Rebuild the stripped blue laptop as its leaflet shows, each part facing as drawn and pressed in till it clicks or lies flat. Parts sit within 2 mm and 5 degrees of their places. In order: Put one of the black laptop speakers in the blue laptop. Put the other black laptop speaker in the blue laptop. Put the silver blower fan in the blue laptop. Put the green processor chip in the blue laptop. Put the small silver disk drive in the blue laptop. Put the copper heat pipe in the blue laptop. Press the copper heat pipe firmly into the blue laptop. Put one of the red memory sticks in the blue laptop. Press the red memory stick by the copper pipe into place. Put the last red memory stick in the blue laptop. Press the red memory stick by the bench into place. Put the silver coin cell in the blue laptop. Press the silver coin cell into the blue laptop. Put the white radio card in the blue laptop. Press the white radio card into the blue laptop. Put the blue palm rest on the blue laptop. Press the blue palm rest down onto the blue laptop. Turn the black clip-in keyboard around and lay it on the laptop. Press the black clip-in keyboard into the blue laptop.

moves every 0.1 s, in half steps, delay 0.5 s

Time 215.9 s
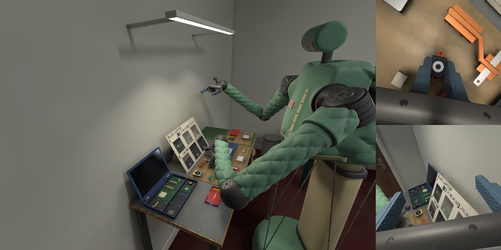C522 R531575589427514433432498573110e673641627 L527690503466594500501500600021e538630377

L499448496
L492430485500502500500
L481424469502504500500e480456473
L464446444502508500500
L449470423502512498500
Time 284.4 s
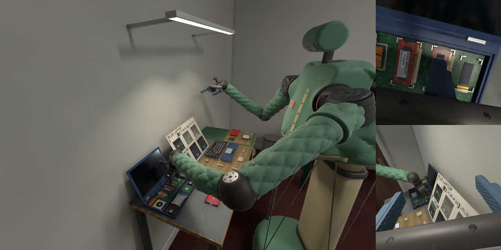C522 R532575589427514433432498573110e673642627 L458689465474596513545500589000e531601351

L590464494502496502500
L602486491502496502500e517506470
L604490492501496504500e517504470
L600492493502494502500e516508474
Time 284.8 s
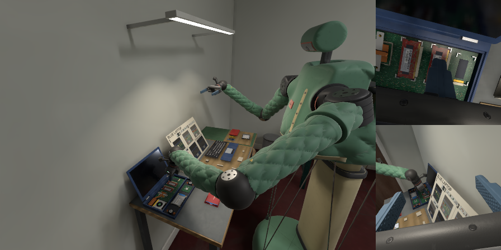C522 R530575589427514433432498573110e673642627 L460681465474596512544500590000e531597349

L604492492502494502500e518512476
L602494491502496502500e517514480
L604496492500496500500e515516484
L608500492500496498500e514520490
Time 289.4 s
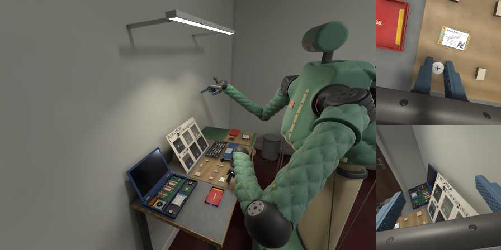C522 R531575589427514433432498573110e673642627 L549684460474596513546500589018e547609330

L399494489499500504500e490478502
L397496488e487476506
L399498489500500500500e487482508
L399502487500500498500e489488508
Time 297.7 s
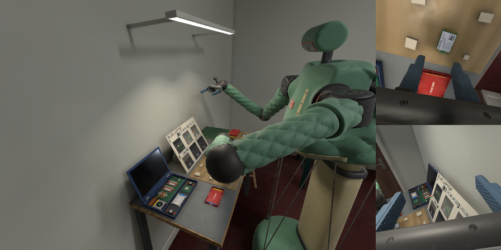C522 R531575589427514433432498573110e673642627 L539676468492599489588502453042e523579357

L502502498e496498512
L500516498
L500530498500500502500
L500534498
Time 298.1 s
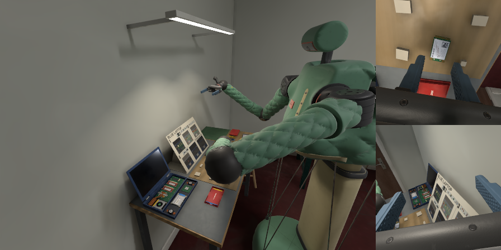C522 R531575589427514433432498573110e673641627 L541681469493599488586500448042e523582359

L502530498
L502522498
L502514498
L502508498
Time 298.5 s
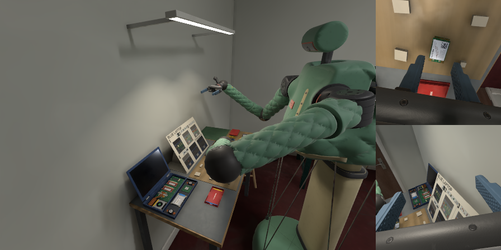C522 R531575589427514433432498573110e673642627 L541683468493599488586500448042e522582360

L502504498
hold
hold
L500498498500500500481
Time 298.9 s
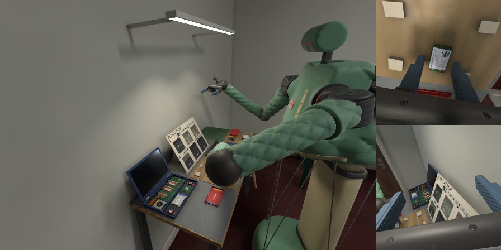C522 R531575589427514433432498573110e673642627 L541690468493599488586500448042e523586361

hold
hold
hold
hold
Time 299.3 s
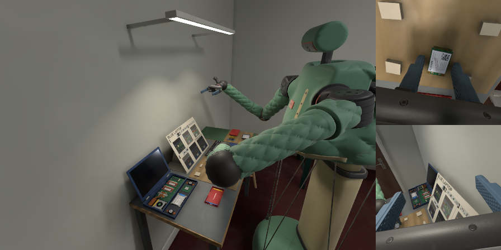C522 R531575589427514433432498573110e673642627 L541691468493599488586500448042e523587361

L502498498500500500492
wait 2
L502472498
L500444498
L492426499502506500500
L480424499504514503500e494446489
L462442500507522507500
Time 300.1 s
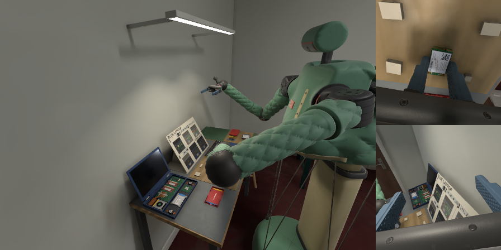C522 R531575589427514433432498573110e673642627 L541691469493599488586500448029e523587362

L447472502509530509500
L441490503508534511500
L441492505508534513500
L441492503508534515500
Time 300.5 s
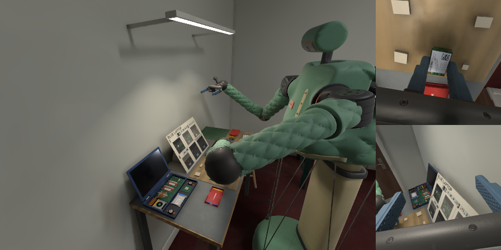C522 R531575589427514433432498573110e673642627 L541682469492599489585500447029e522582360

L441492503507534517500e502480490
L441492503506534515500e501480494
L439492505504536515500e499476494
L437494504502536512500
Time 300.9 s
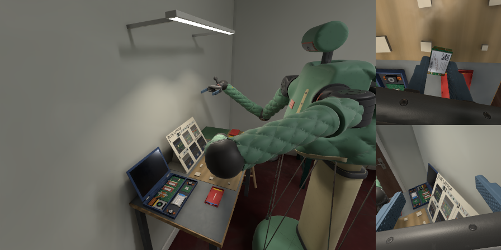C522 R531575589427514433432498573110e673642627 L530674469485599496572508431029e522573355

L437496504500536510500
L433496504499538508500
L433496504499538504500
L433498504498538502500e490470523
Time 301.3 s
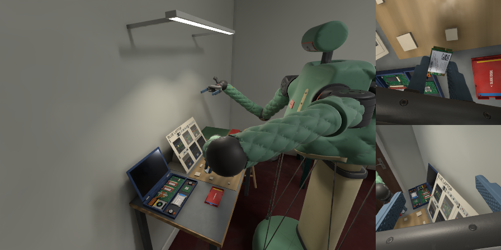C522 R531575589427514433432498573110e673641627 L517673471474596506550519416029e523569352

L437500504496536499500e487470530
Re492498501 L434500506495536495500e487478534
L439502505493536493500
L437500504493538491500
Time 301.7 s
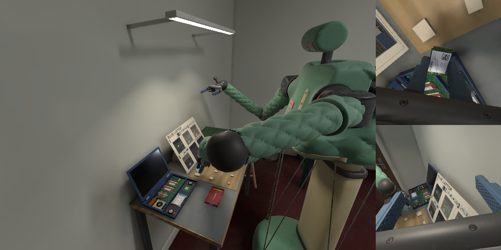C522 R531575589427514433432498573110e673642627 L503673472470594514524522405029e523564351

L441506503495536491500
L437502504497536491500
L439506503497536491500
L449522502499532494500
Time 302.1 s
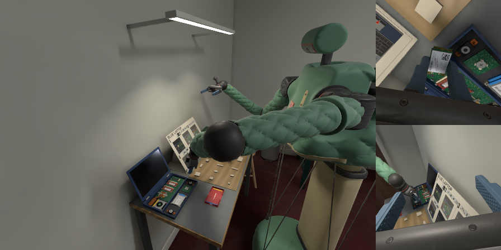C522 R531575589427514433432498573110e672642627 L488674473476595519497519402029e522557355

L459538502501526496500
L478544501500514500500
L494542499
L502526498
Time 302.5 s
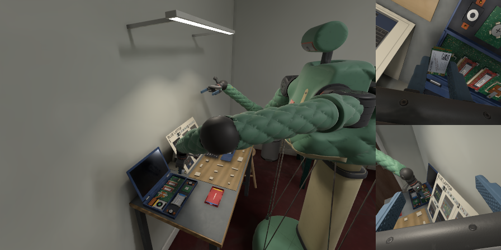C522 R531575589427514433432498573110e673642627 L474675474488597520471516406029e520557361

L503506496500500500500
hold
hold
L502504498
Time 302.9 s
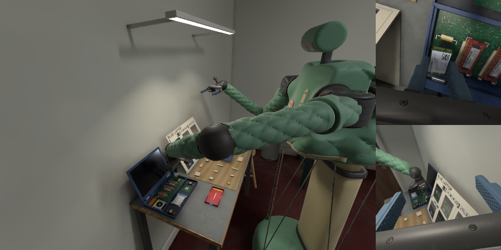C522 R531575589427514433432498573110e673642627 L465682475495598521455517412029e518565365

L502508498
L503508496
L503506496
L502506498
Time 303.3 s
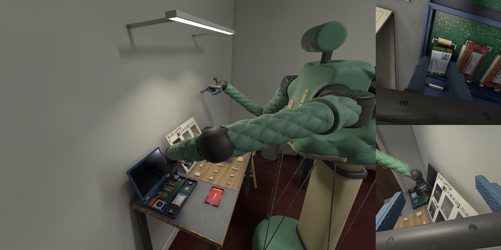C522 R531575589427514433432498573110e673642627 L465686475495598521455517412029e518567366

L502506498e494508523
L502504498e495506521
L502502498498500502500e498512516
Le498516514
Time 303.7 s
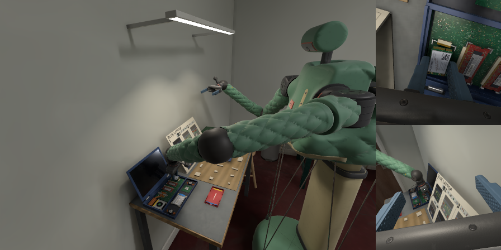C522 R531575589427514433432498573110e673642627 L465687475495598521455517412029e518568367

hold
L503502496500500500510
L503500496500500500504
L503498496
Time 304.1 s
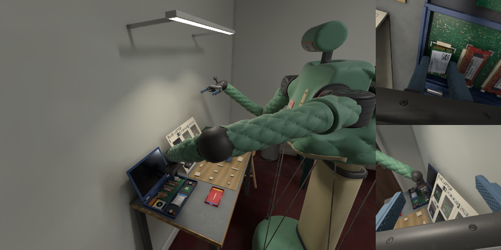C522 R531575589427514433432498573110e673642627 L465689475495598521455517412029e518568368

hold
L502498498
hold
hold
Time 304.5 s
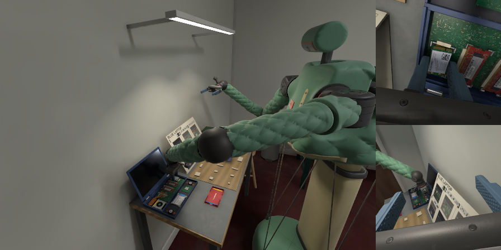C522 R531575589427514433432498573110e673642627 L465689475495598521455516412029e518568368

L502488498
L502482498498500502468
L498484500491500505500
L498496502485500508500
L495502503482498509500
L495506503482498509500
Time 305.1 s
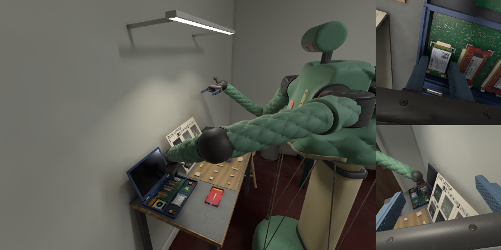C522 R531575589427514433432498573110e673642627 L465689475495598521455516412032e518568367

L498506500489500506500
L503506496
L503508494
L503510496
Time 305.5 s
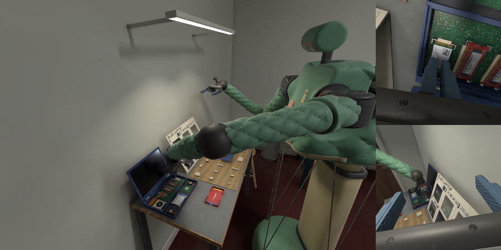C522 R531575589427514433432498573110e673642627 L464687475492599515454510412000e517565371

L502512498
L502516498
hold
hold
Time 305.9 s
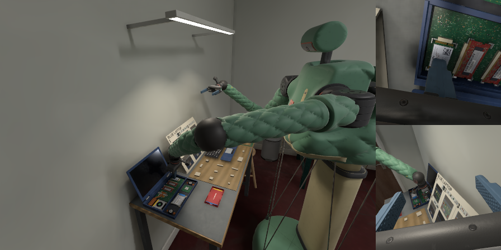C522 R531575589427514433432498573110e673642627 L463689476488599506455500411000e516564376

L502490498
L504462499500498500540e500478502
L517428509502494500540e498458502
L535414520504488501540
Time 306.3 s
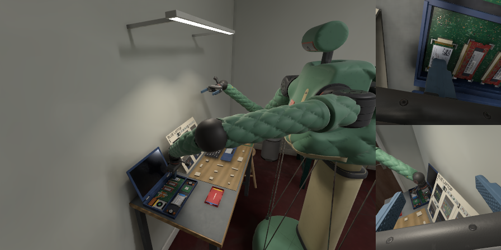C522 R532575589427514433432498573110e673642627 L464689476488599507455500411000e516564377

L563438536508476501540
L581466551512468502540
L592486559512466502532
L592488561514464502500
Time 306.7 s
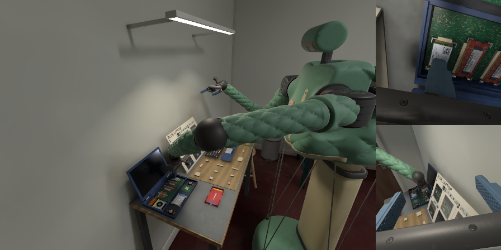C522 R531575589427514433432498573110e673641626 L464687476488599506455500411000e516562376

L590488558514464502500
L594490559514464500500
L594490559514464498500e494522542
L594490557515464496500
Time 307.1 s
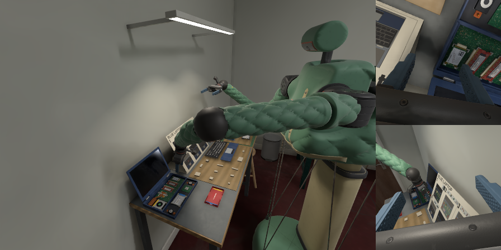C522 R532575589427514433432498573110e673642627 L475674484486599509470505405079e516553375

L596492559513464494500
L594496559511464494500
L592498561509464491500
L594500561508466487500
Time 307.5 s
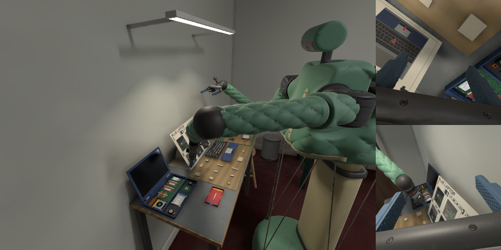C522 R531575589427514433432498573110e673641627 L495672497481597515496514401091e515554380

L591500556506466485500e501544563
L592502557504466484500e502544565
L591502556503466482500e506550568
L591504556501466480500e509554570
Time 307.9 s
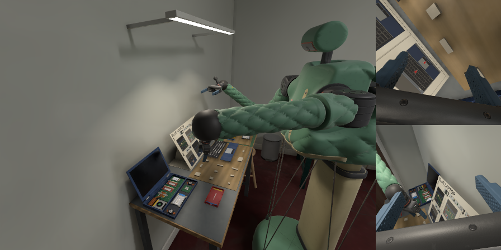C522 R531575589427514433432498573110e673642627 L515671511480596518524523406091e514560388

L589506556499468480500e511552571
L587506554499468482500
L587508554499468482500
L585508553497468481500
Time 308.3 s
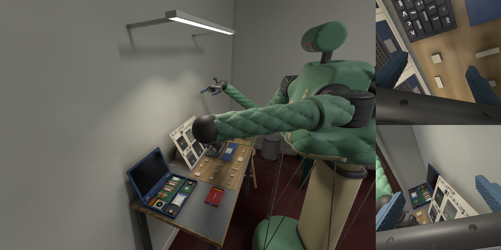C522 R531575589427514433432498573110e673642627 L534671524485597518550523416091e514570401

L583510553497468481500
L578516546496470483500
L552528530498482490500
L524534514499492496500
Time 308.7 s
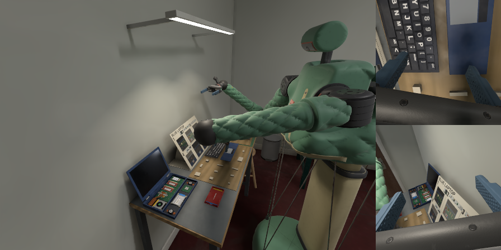C522 R531575589427514433432498573110e673641627 L553673537495599515572514432091e516580415

L508524501
hold
hold
hold
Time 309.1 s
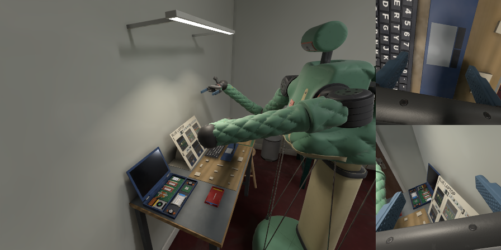C522 R531575589427514433432498573110e673641627 L571676548505599512587502450091e521591428

L500504498
L500512500
L500518498
L500522498
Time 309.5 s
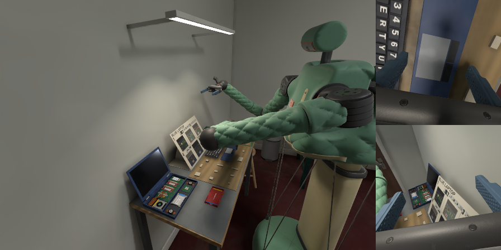C522 R531575589427514433432498573110e672641627 L574682550507599512589500454091e523596431

L502520498
L502514498
L502508498
L502504498
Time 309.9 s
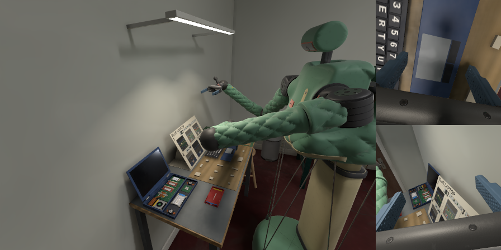C522 R531575589427514433432498573110e673641627 L574683550507599512588500453091e523597431

hold
L500498498502498500478
hold
hold
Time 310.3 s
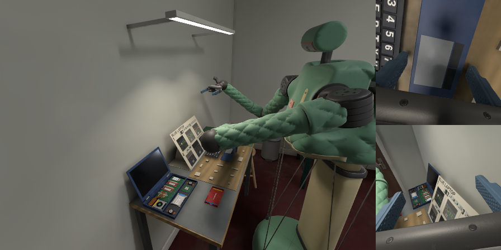C522 R531575589427514433432498573110e673641627 L573688550507599512588500453091e524599431

hold
hold
hold
L503472496e497482510
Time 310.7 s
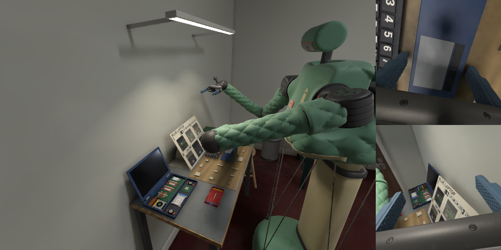C522 R531575589427514433432498573110e673641627 L573689550507599512589500454091e524600431

L499444494
L483430477
L465436454
L448456431
L436474417
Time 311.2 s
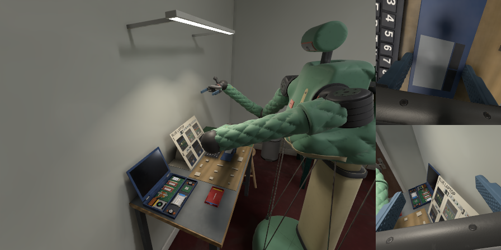C522 R531575589427514433432498573110e673641627 L573688550507599513589500454078e524600431

L430486414
L430488414
L430490414
L432488415
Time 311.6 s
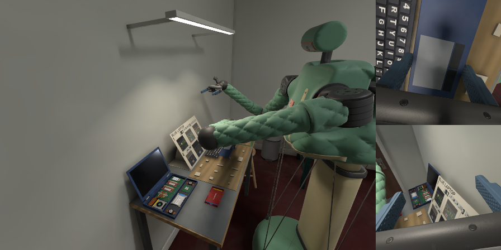C522 R531575589427514433432498573110e672641627 L568675544506599513589501454078e520591425

L428490412e499474411
L429490410
L432492413
L428494412
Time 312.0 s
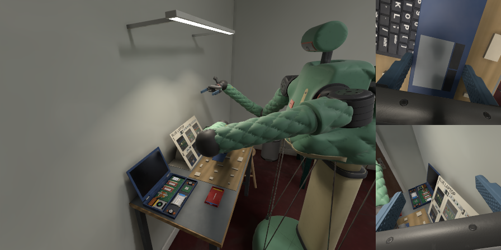C522 R531575589427514433432498573110e673641627 L553673526507599513589500454078e517586404

L432496415
L432496415e515480427
L432498417
L428500412
